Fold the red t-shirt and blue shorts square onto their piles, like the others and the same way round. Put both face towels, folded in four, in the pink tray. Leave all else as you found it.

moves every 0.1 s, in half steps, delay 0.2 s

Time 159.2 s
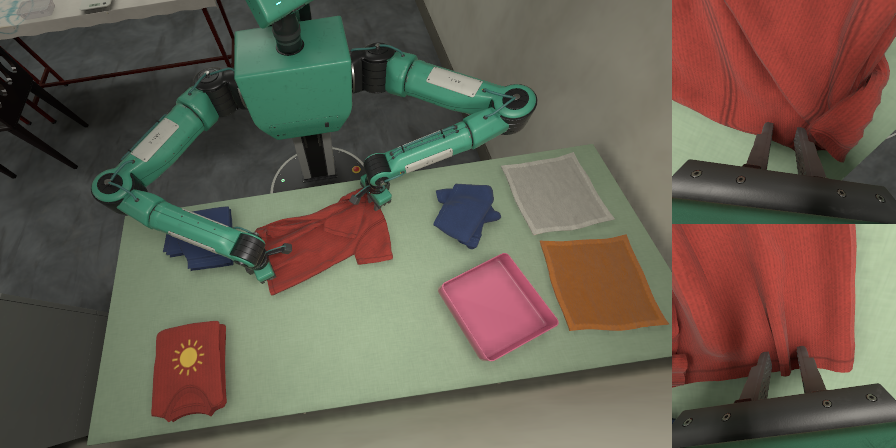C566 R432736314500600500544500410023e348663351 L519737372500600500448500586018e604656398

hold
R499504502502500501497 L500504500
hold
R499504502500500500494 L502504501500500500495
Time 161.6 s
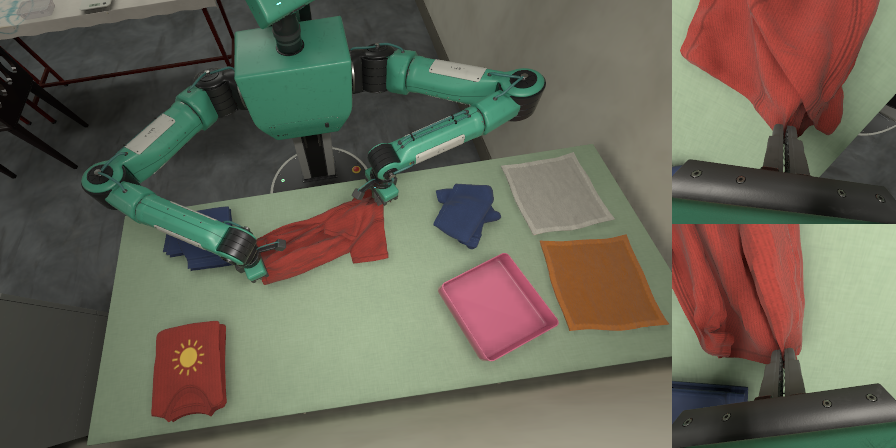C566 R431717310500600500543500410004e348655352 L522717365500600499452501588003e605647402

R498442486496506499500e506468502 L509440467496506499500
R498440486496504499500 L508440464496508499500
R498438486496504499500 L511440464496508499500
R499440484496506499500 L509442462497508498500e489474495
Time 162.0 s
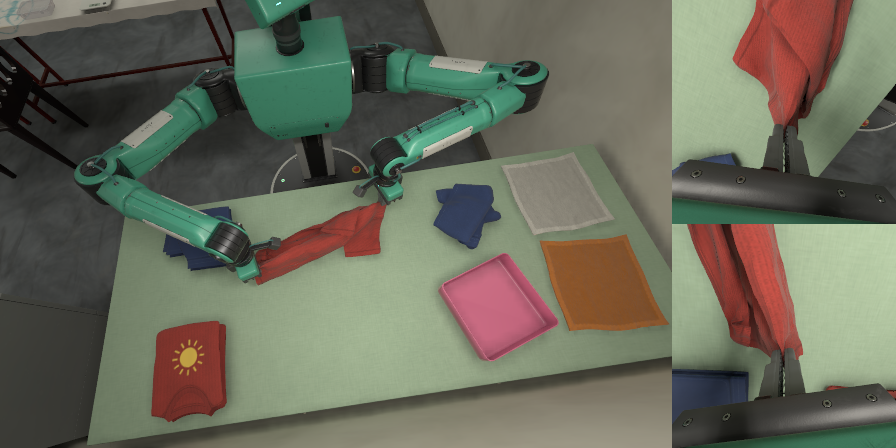C566 R431705307500600498540498408004e348650352 L524704358501600497456503590003e605642403

R499442484496506499500 L509442460497506498500
R497442483496506499500 L507442459496506499500
R497444483496506499500 L508442457496508499500
R497444483496506499500 L508444457494508498500
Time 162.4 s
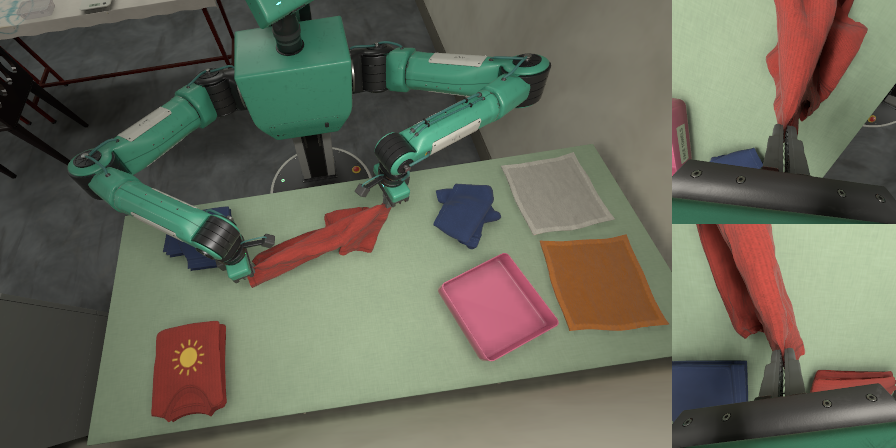C566 R431692304501600495536495407004e349644353 L526692349501600495461505592003e603637402

R498444482496506499500 L507446456494508498500
R497444481496506499500 L508446454496506499500
R498448482496506499500 L509446452497506498500e480478483
R498450479496506499500 L507450451496508499500e478480482
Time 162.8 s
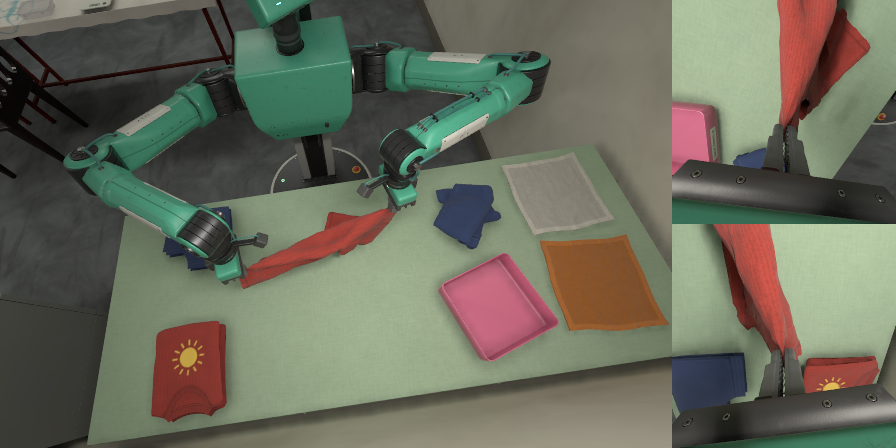C566 R430681299501600492532492406004e351639353 L528680339502600491466509594003e601633401

R498450479496506499500 L507452451494508498500e478482482
R498452479496506499500 L507452451494506498500e477482481
R499454477494506498500 L507454451496506499500
R498456474494506498500 L508456450496508499500
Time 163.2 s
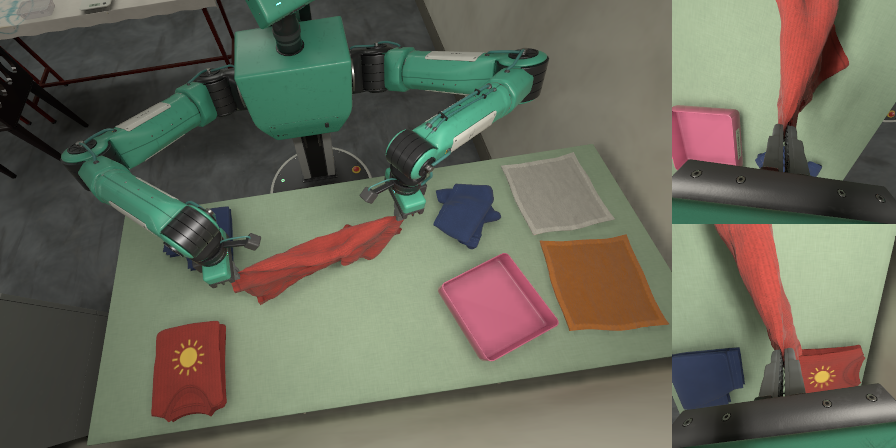C566 R430671295501599489528489405004e354635353 L530670328502599489471512595003e597629398

R498460474494504498500 L508460450494508498500
R500460473494504498500 L508460447492506497500
R501462471491504499500 L508462447491504496500
R501462467490506498500 L507462444490504498500e472486478
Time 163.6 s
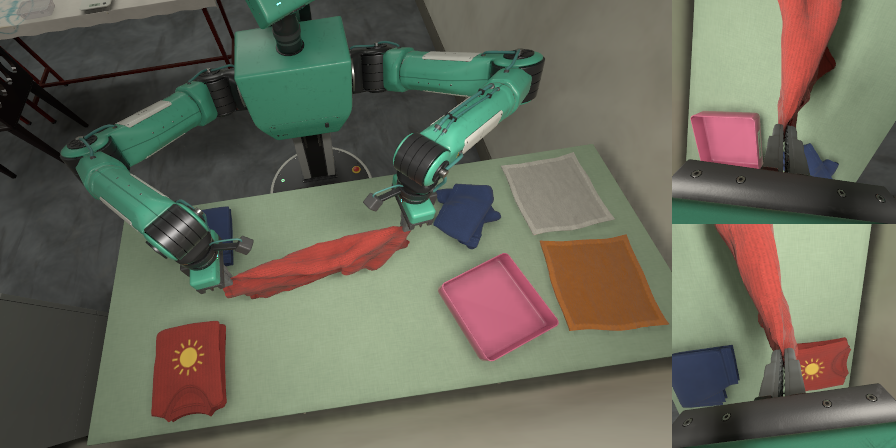C566 R430662289502599485525485404004e357631353 L532661317502599485476515596003e592626394

R501462464490506498500 L507464444490504498500e468486475
R502462462490504498500 L507464441490504498500e467488474
R503466461490504498500 L507466441490504498500e467490474
R505466457490504498500 L506464439490506498500e463492472
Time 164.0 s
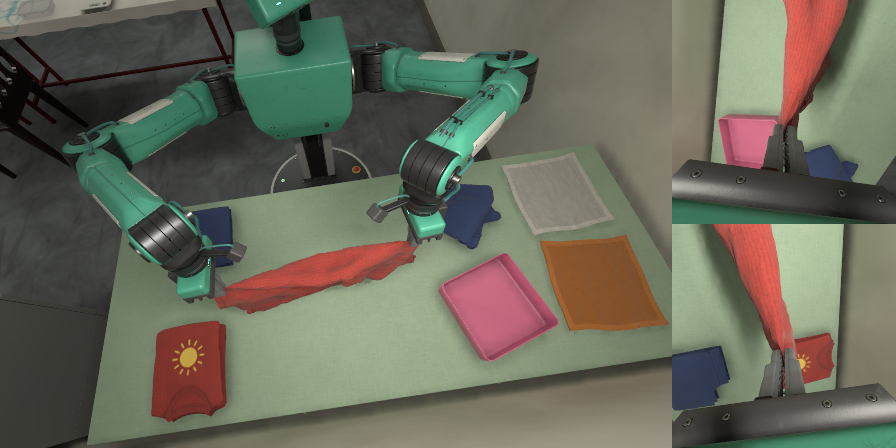C566 R430654281503598479521479405004e361628352 L534654305503598479479521595003e586623389

R505468457490504498500 L506466439490506498500e460494470
R505468455490504498500 L509470435490504498500e457496470
R503470453490504498500 L509472435490504498500e456496469
R504470452490504498500 L507470434490504498500e451496466
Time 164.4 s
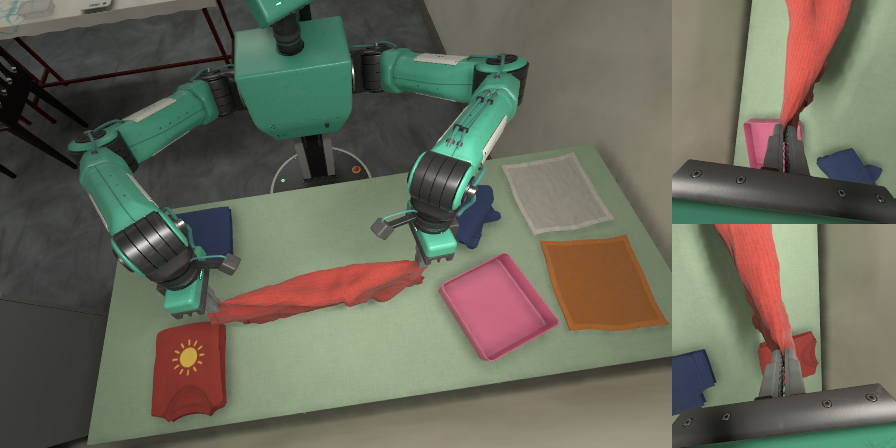C566 R431648272504596473518472406004e367626351 L536647292504596473482528594003e579621384

R506472450490506498500 L505472433490504498500e446498465
R506474453490506498500 L506476436490504498500
R506480460491504499500 L506480446492504497500
R502486472494502498500 L505484462492502497500
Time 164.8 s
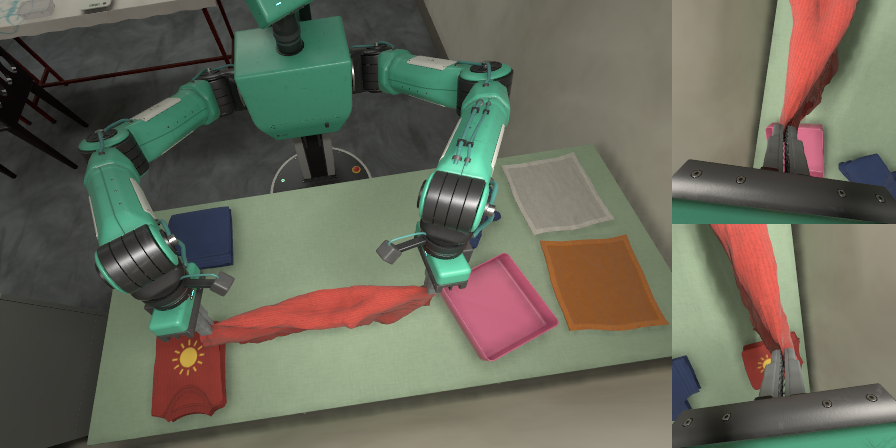C566 R432642261504594466514466407004e375624349 L537641277505594466486534593003e570620378

R500490486 L500490483
L500496497
hold
hold
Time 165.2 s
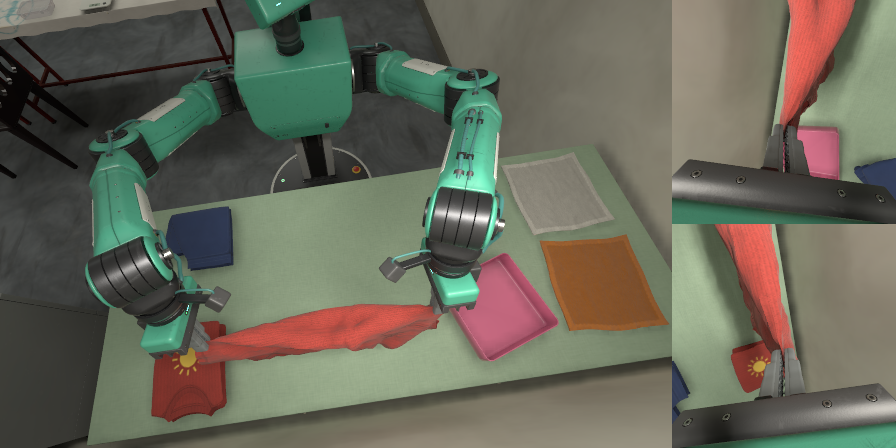C566 R433640255505593463513463408004e381623348 L538639270506593463487538592003e562620374

hold
hold
hold
hold
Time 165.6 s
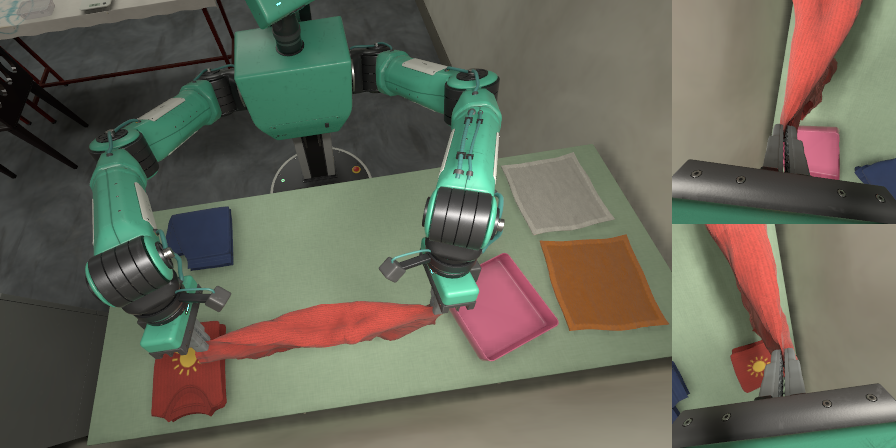C566 R433640256505593463513463408004e381623348 L538639270506593463487538592003e562620374

hold
hold
hold
hold
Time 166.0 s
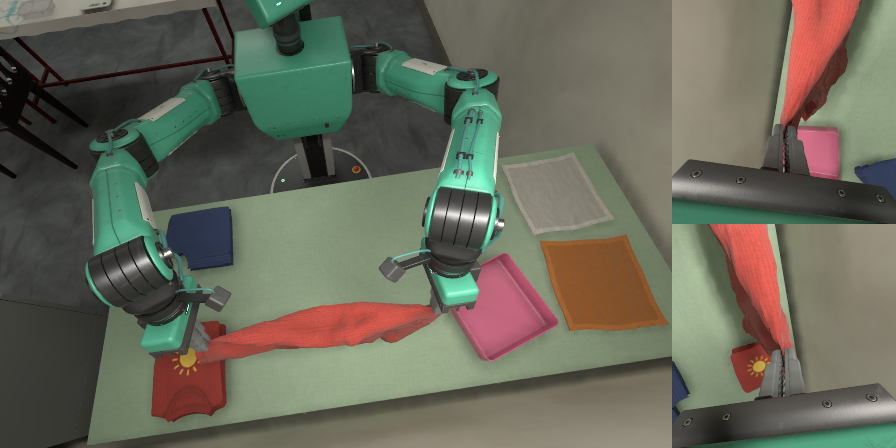C566 R433640256505593463513463408004e381623348 L538639270506593463487538592003e562620374

hold
hold
hold
hold
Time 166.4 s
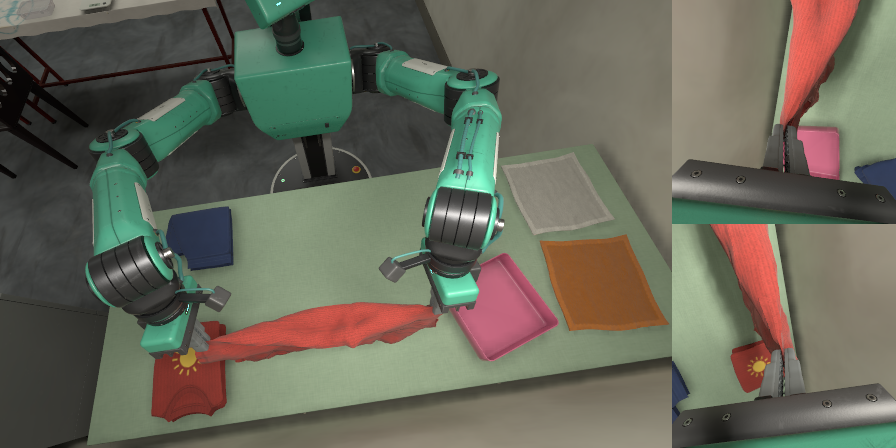C566 R433640256505593463513463408004e381623348 L538639270506593463487538592003e562620374

hold
hold
hold
hold
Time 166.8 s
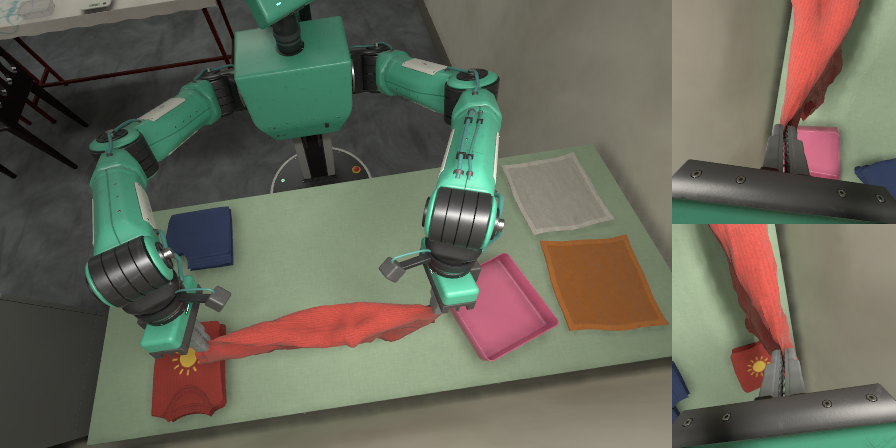C566 R433640256505593463513463408004e381623348 L538639270506593463487538592003e562620374

hold
hold
hold
hold
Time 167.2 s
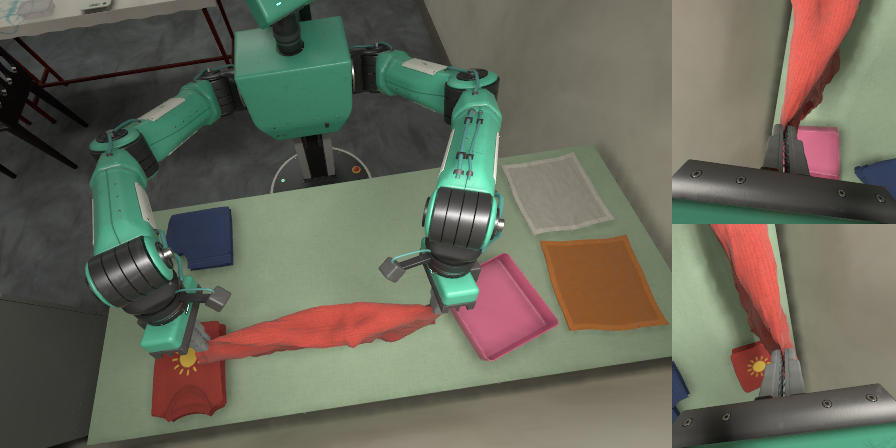C566 R433640256505593463513463408004e381623348 L538639270506593463487538592003e562620374

hold
hold
hold
hold
hold
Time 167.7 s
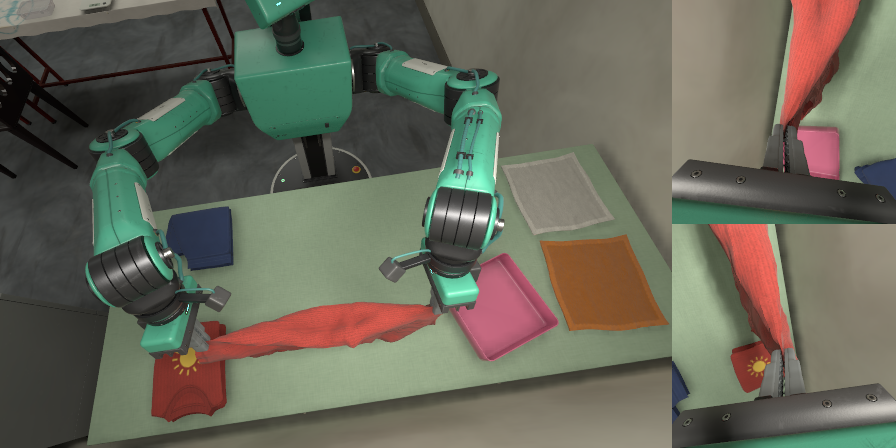C566 R433640256505593463513463408004e381623348 L538639270506593463487538592003e562620374

hold
R497508505 L500508503
R491520506 L503520507500502500500
R489532509 L502532511
R489536516 L503538517
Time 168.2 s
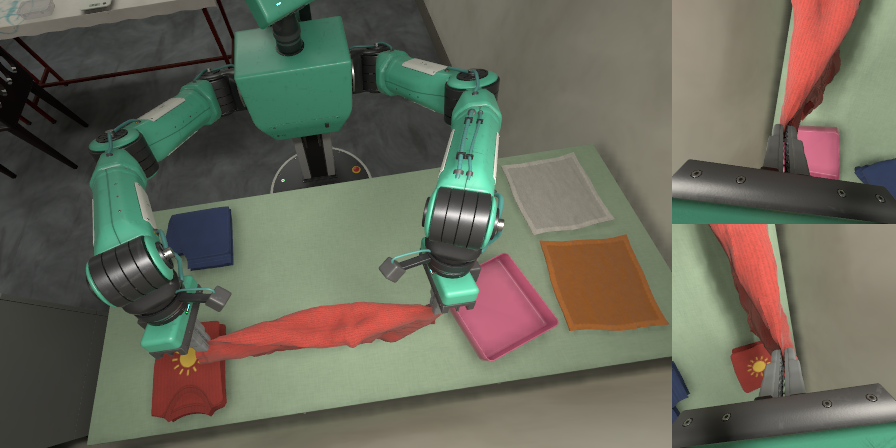C566 R433640256505593463513463408004e380623348 L538640270506593463487538592003e563621374

R489534529 L499536529
R490528539 L496528541e538508519
R493524549 L494522550e540504523
R493524551 L493522551e537508521
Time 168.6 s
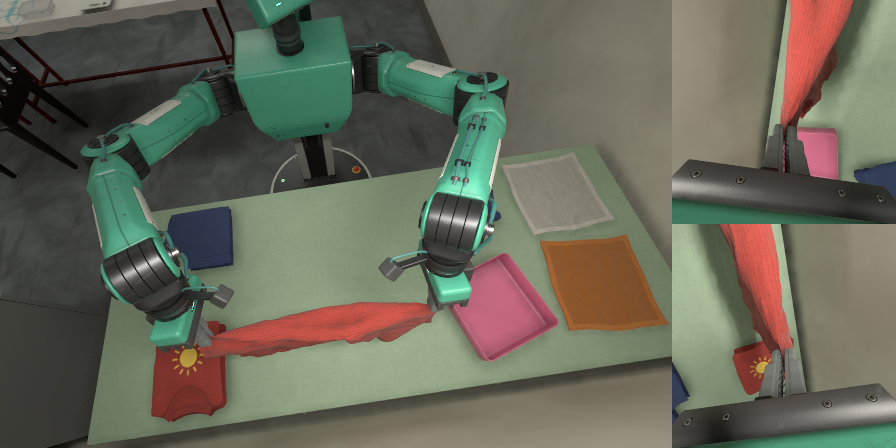C566 R430648259505593463513463408004e372626349 L539648273505593463488538592003e570624376

R496526548e462508512 L494526550e535512520
R496530544 L493528544e531512519
R495528543 L495528543e529512518
R493528544 L496528541e527512517
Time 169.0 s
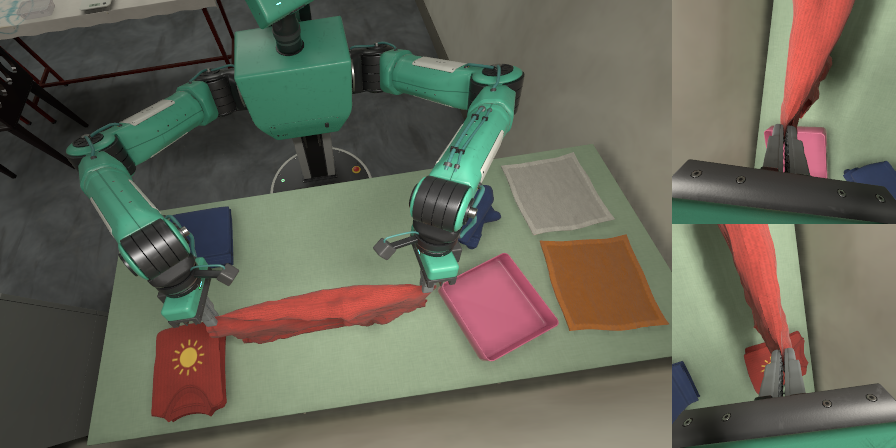C566 R429654268505593463513462408004e362628352 L537653283505593462488538592003e579625382

R495530543 L496530541e526514516
R496532541 L496530541e526516516
R494532540 L496532541e523514516
R494532540 L494530540e521512515
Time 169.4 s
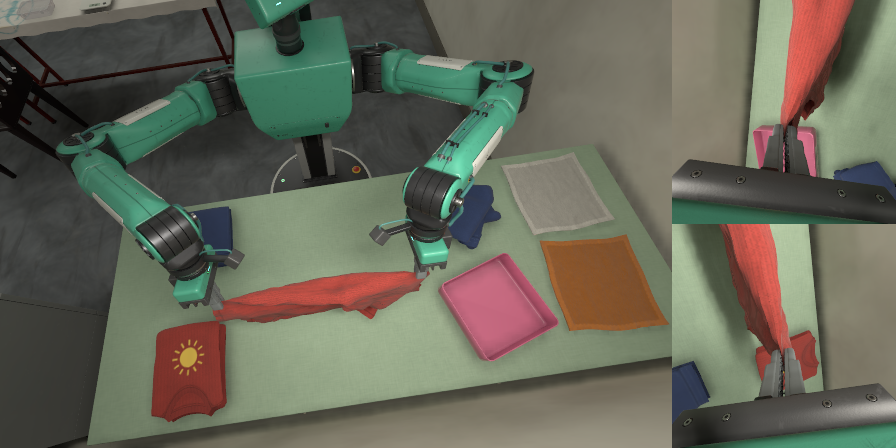C566 R428660277505593463513462408004e354630354 L536660291505593463488538592003e585627386

R494532540 L496532541e521514515
R495532538 L494532540e520514514
R495534538 L497534539e520514514
R494534537 L496534537
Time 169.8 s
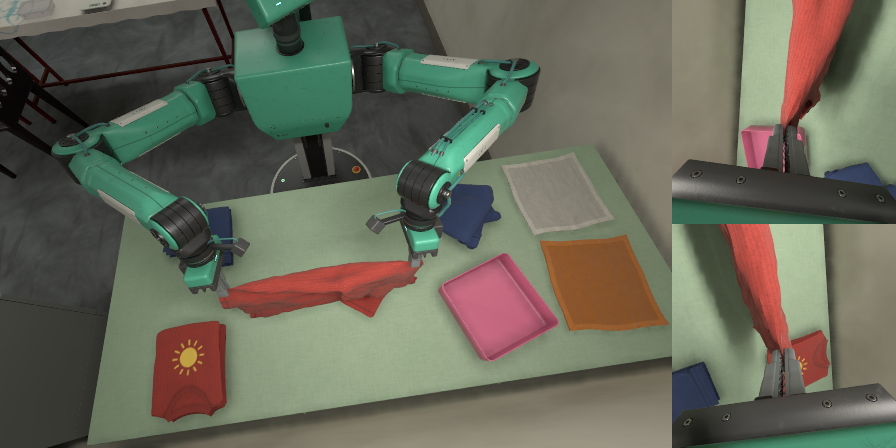C566 R427667285505593463513462408004e348633357 L535667299505593463488538592003e591629390

R494534537 L496536537
R494536537 L495536535
R495536535500502500500 L495534535
R495536535 L495536535
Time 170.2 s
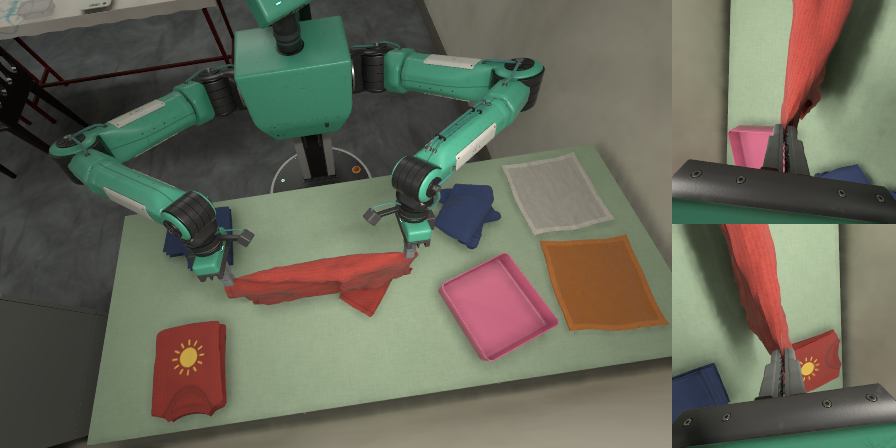C566 R426675292505593463513462408004e343636359 L534675307505593463488538592003e595632394

R496536537 L496536537
R496536537 L496536537
R495536535 L496536537e510512510
R495536535 L495536535e512512511
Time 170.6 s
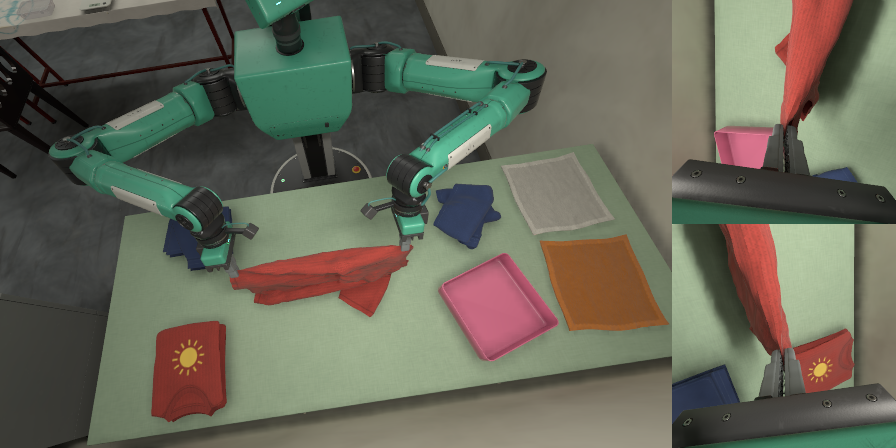C566 R425683300505593463512462408004e339640361 L533683314505593463488538592003e599636397

R495536535 L495534535e510512510
R494536537 L495536538e512514511
R495536538 L495534538502500501500e512512511
R495534538 L496534537
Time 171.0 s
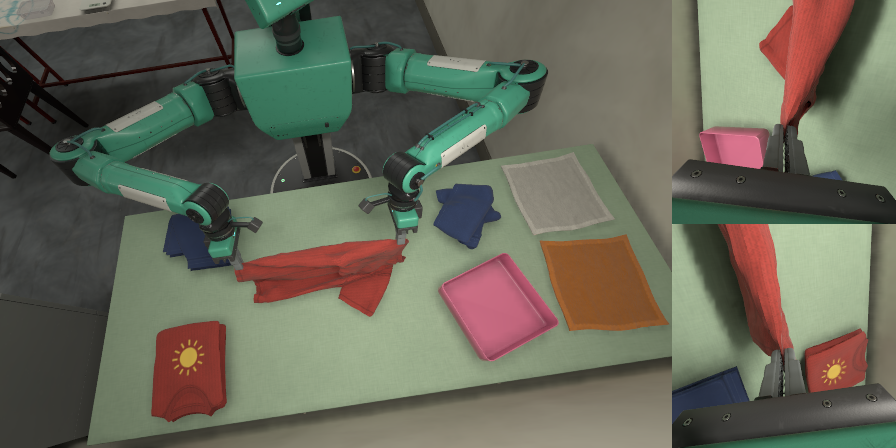C566 R424691307505593463512462408004e335643363 L532691321505593463488537592003e601638399

R495534538503500500500 L496534537
R495534538 L495536538
R494534537 L495534538
R494536537e490508508 L495534538
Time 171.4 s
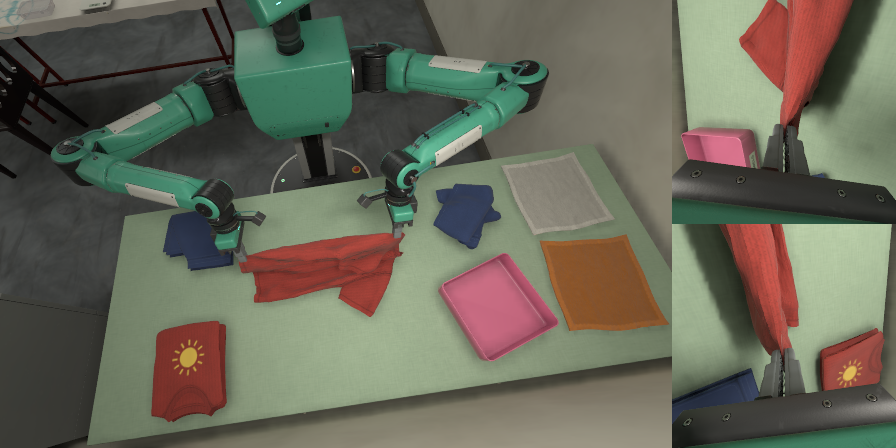C566 R423699314505593463512463408004e332646365 L531698329504593464488537592003e604641402

R495534538e491510506 L495534538
R495534538e491512506 L495536538503500500500
R495534538 L496534537
R494536537502500501500 L495534538
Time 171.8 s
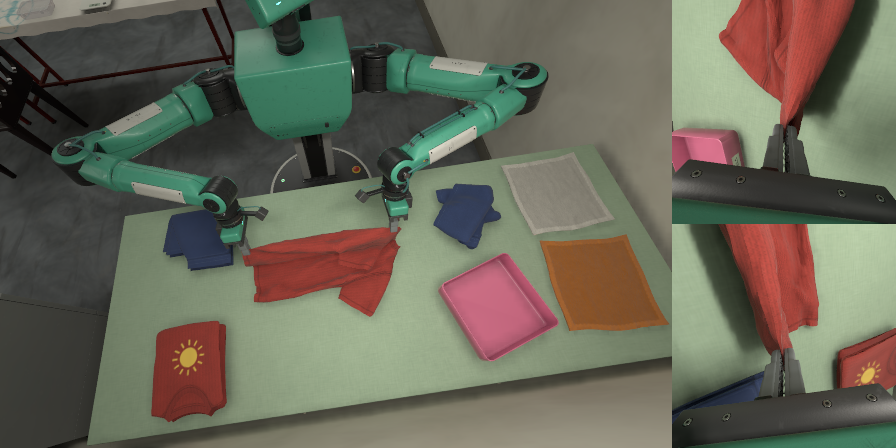C566 R422706322505593464512463408004e330649366 L530706336504593464488537592003e606644404

R495536538 L495536538
R496534537 L495536535
R495534538 L495534535
R494534537503500500500 L495534538502500501500e502510504
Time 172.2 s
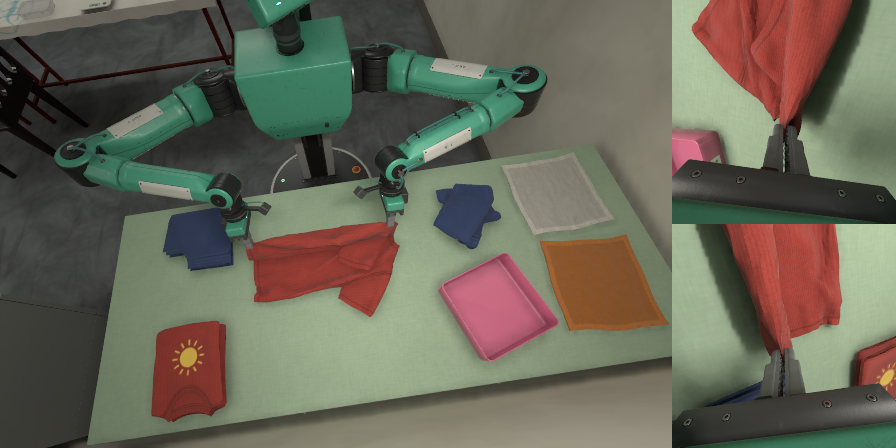C566 R421714329504593464512464407004e328652367 L529714344505593465488536593003e608648405

R494536537 L495536538
R495536535 L496536537
R496536537 L496536537
R495536538 L495536538503500500500
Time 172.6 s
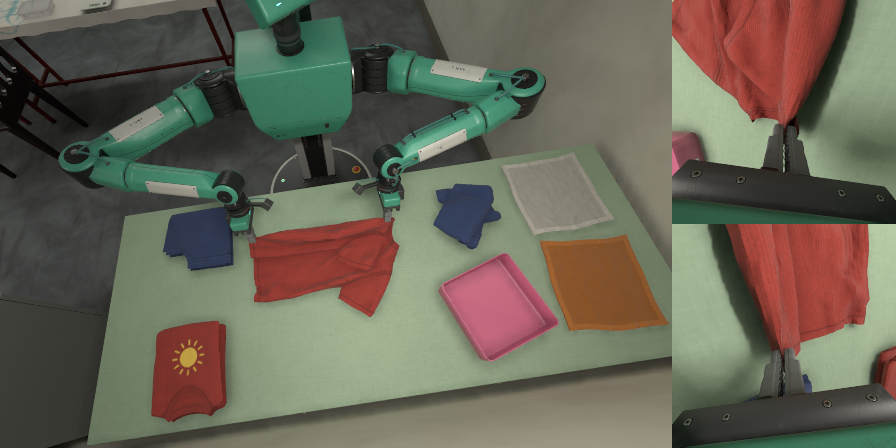C566 R420722337504594466512465407004e326656368 L528722352504594465488535593003e609651406

R495534538e497514500 L492534539
R494532537 L494532537
R495526531 L495526531
R497520522 L498520523
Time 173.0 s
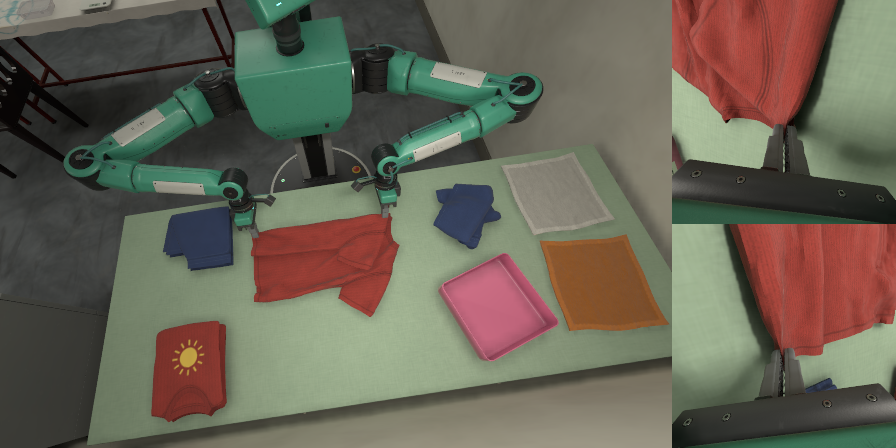C566 R419730344504594466512465407004e325660369 L527729359504594467487534593003e609655406

R499508512
L499502504
hold
hold
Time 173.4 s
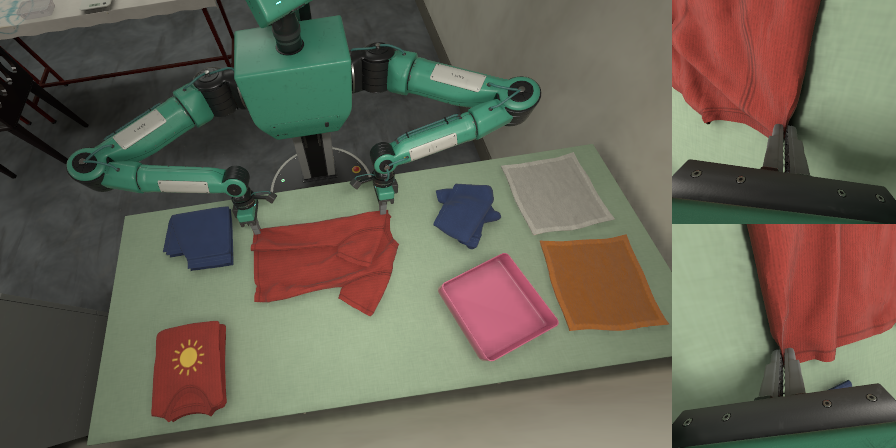C566 R418734349505594466512465407004e325662369 L526734364504594467488534593003e610658406

R499500502500500500515 L499498502497500500515
hold
L500498503500500500500
hold
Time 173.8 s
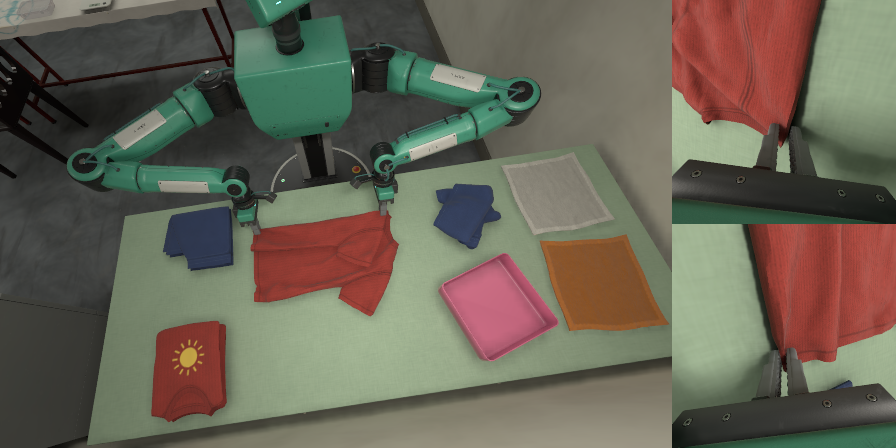C566 R418734349504594466512465407017e325662369 L526734364504594466488534593018e610658406

R501490506 L501490506
R498474513 L501476513
R499458516502500501506 L499458516500500500506
R498446513504500501500 L495446514504500501500
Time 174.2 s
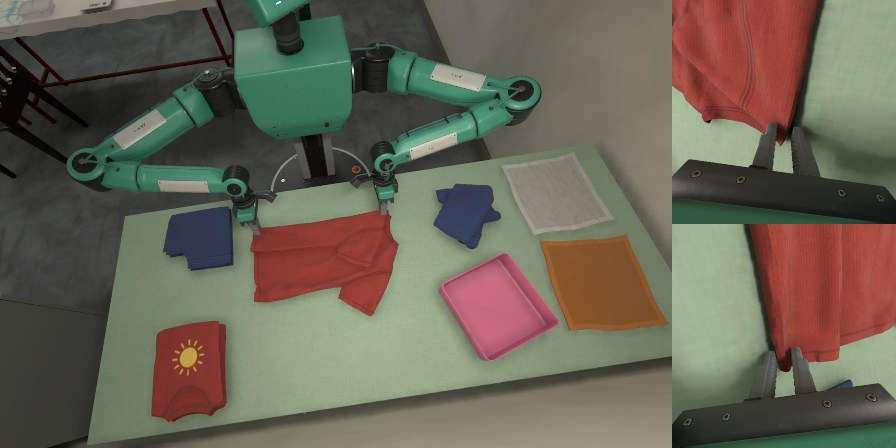C566 R418733350504594466512466407019e325662369 L526733364504594466488534593018e610657407

R501444498509500501508 L495440494510500500507
R503448478516500501500e506464499 L493440468514500500500
R505458457520500502507e514466490 L491448447518500503506e480462473
R507470449520500502500 L490460437519500504500e475470466
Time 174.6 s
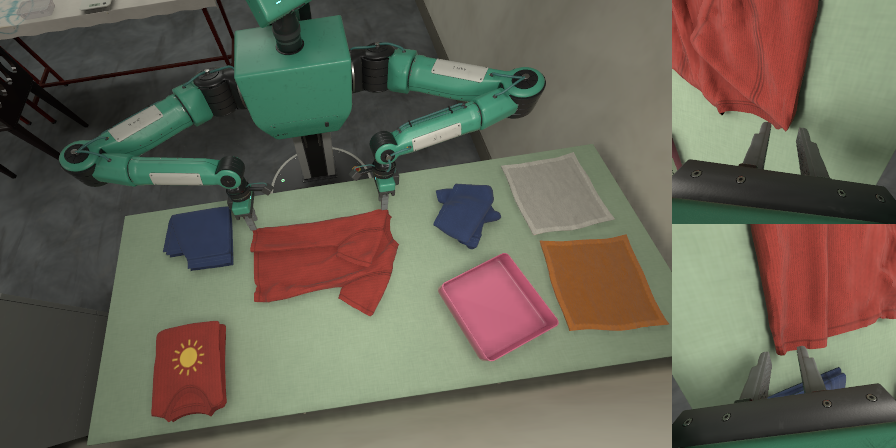C566 R418723351504595470512470405032e324658371 L526722365504595471487530595032e610652408

R507480449518500503500 L488472433516500501500e469476457
R506490453510500502500 L487486435512500501500
R507496456506500502500 L488496438506500502500
R507500456504500501500 L489500436504500501500
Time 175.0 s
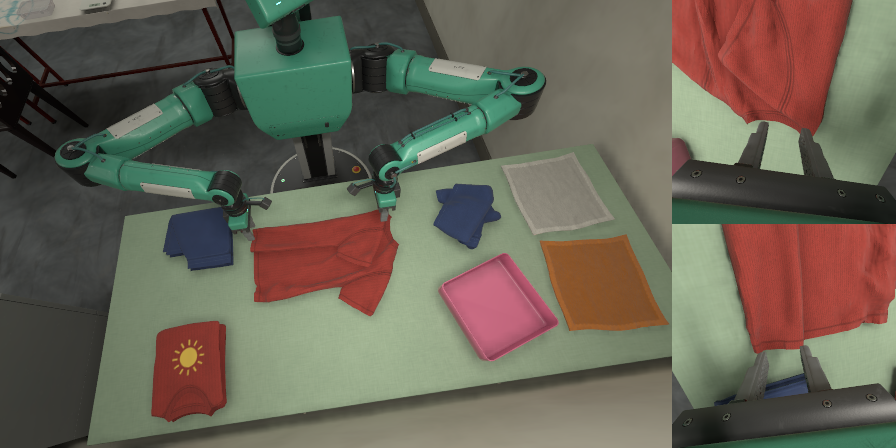C566 R420717340502599484513484402039e327652368 L523714351502598483487517598038e605646402

R508500454504500501500 L489500436504500501503
R506500453504500501500 L486500436504500501500
R508500454504500501500 L486500436504500501504e465498459
R508500454504500501500 L485500434504500501500e461496458
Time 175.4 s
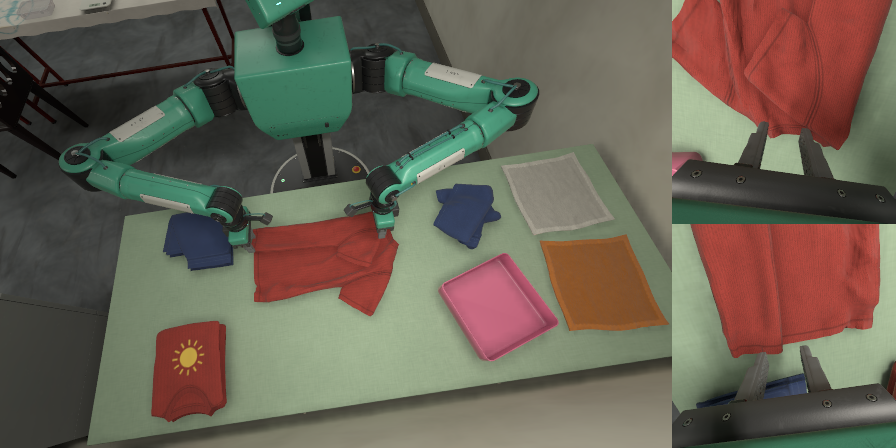C566 R421717330501599488513488402039e331652364 L521714337502599487487513598041e599646393

R508500454504500501500e524498480 L485502431504500501500
R508502454504500501500e527496480 L483504430504500501500
R509502452504500501500 L483504430504500501500
R508504454504500501500 L483506430504500501500
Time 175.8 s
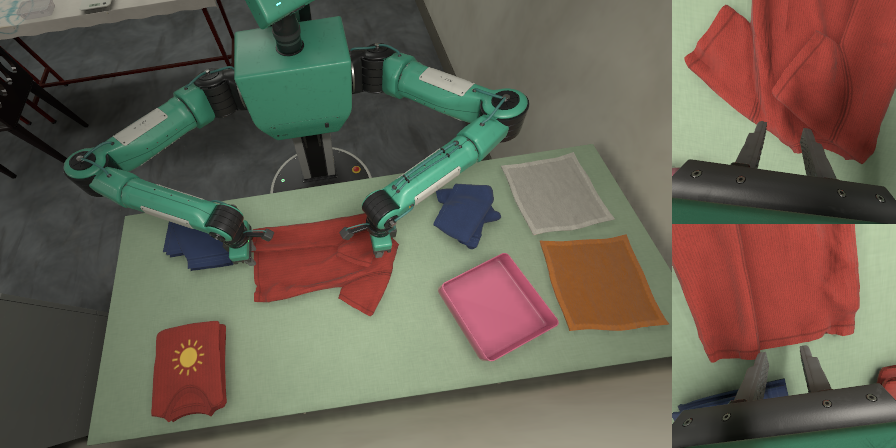C566 R423718320501600492513492401039e336653360 L518715323501600491487509599042e591645384

R508504454506500499500 L480506427503500502503
R508504454504500501500 L480510427503500502500
R510506451504500501500 L481510426504500501500
R510506451504500501500 L481512423504500501500e432518455
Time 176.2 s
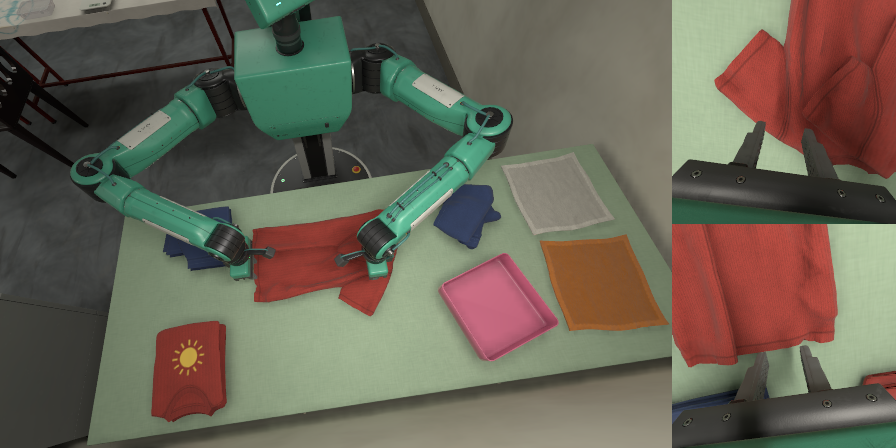C566 R424719310501600496513496401039e341653356 L515717307500600495487505599045e581648375

R508508457504500501500 L481512430504500501500e431514459
R505504469 L485510448e446518469
R504502481502500501500 L491506467500500500500e462518478
Le482508490
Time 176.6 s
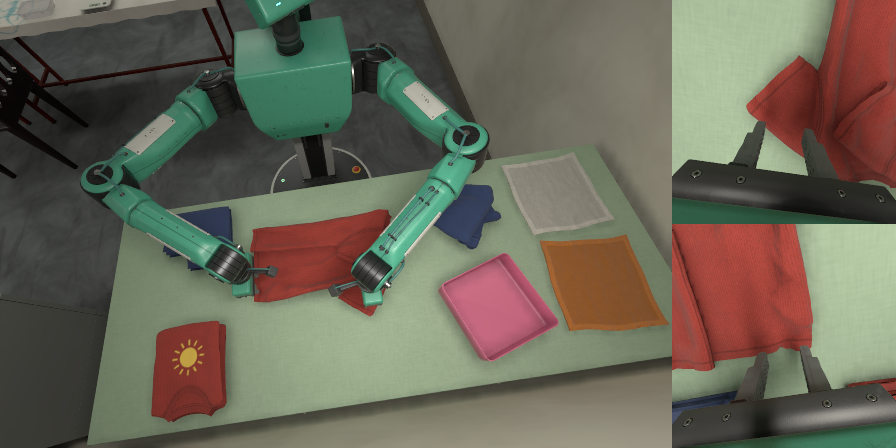C566 R426721300500600500513500401039e348654352 L511720292500600500487500599045e568651366

hold
L500498503
hold
R500502500 L500504500
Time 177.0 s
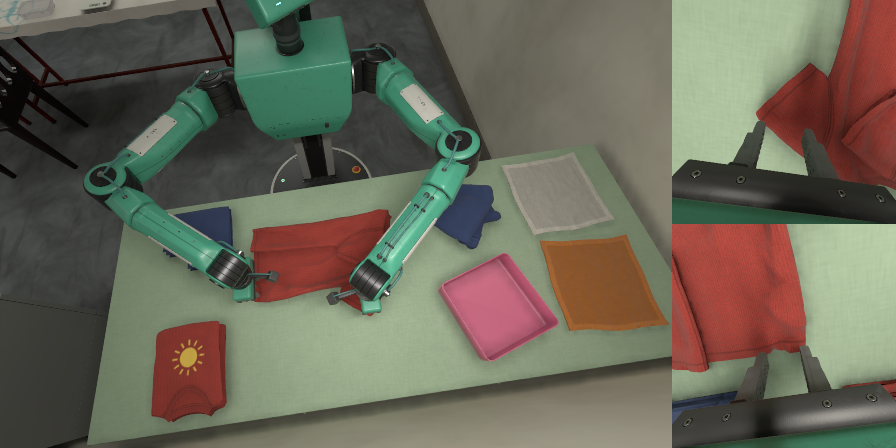C566 R426721298500600501513501401039e350655350 L510720289500600499487501599045e564653364

R500510500 L502512501
R500520500 L502522501
R499530502 L503532500
R499534502498500499500 L501538498
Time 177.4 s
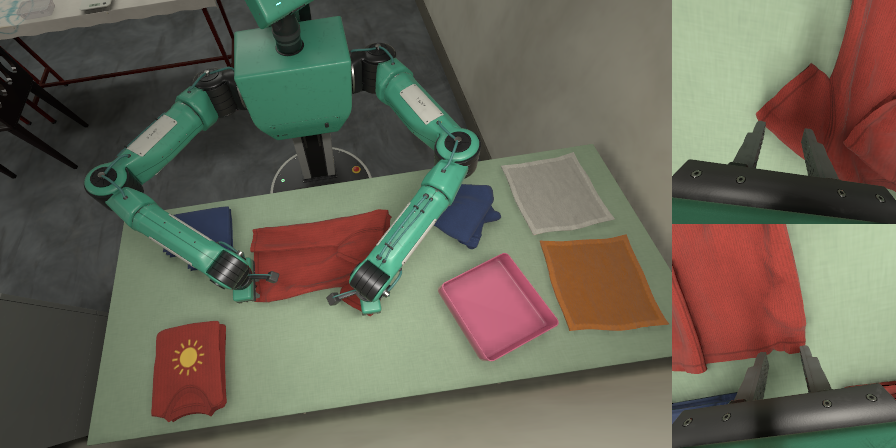C566 R426723298500600500513500401039e350655350 L510722288500600499487501599045e564654364

R498536499 L500540500502500501500
R497532500 L502536501
R499526502 L503528500500500500500
R500514500 L502516501
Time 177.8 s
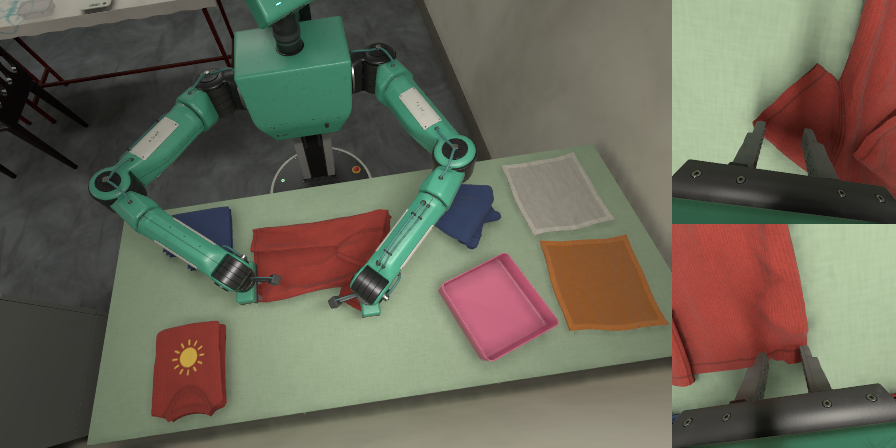C566 R426730297500600500513500401039e350659350 L510730288500600500487500599045e563658363

L499506502
hold
R500498503
hold
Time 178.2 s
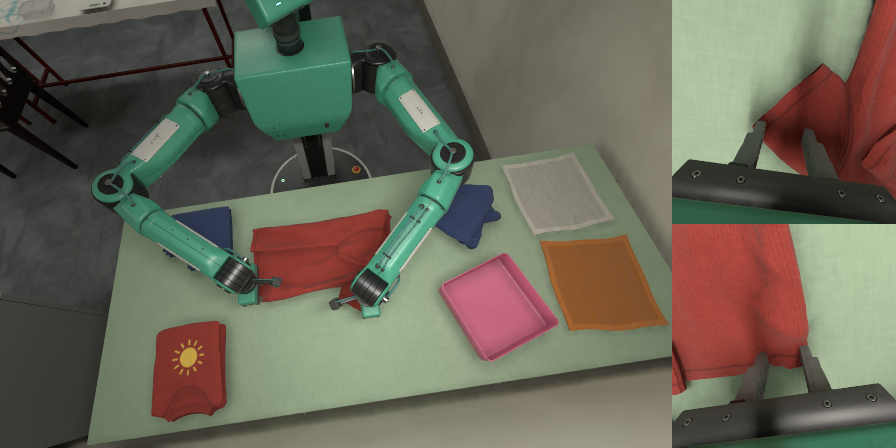C566 R426733297500600500513500401039e350661350 L510734288500600500487500599045e563661363

R500498503
hold
L503496502
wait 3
L500500503
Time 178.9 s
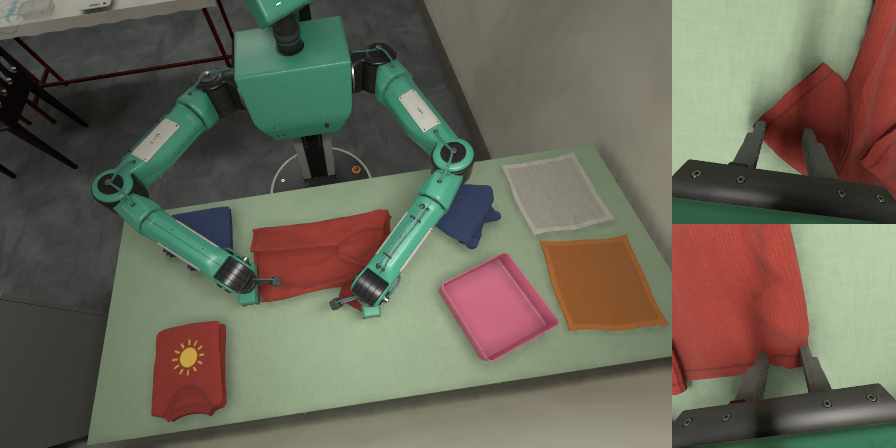C566 R426733297500600500513500401039e350661350 L511734288500600500487500599045e563661363

R500502503 L500502503
R500504503 L500504503
R500506503 L500506503
R500504500 L500506503
R502504501 L500506503
